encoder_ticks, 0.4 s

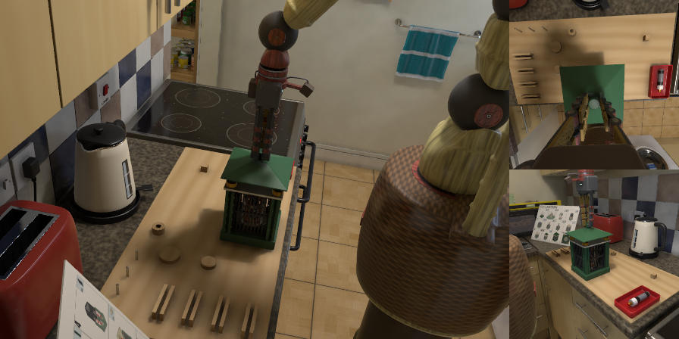R joints -18 -2 35 107 1 39 3, 459 144 1168, 0 1 -100, 26 -97 -1, 24. Torso joints 423. Camera 115 1074 1738, 30 -79 -54, -90 -42 11
1840,2028,2451,3267,2055,2488,2078,24,423

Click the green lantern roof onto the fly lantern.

1838,2049,2467,3261,2052,2458,2082,12,423
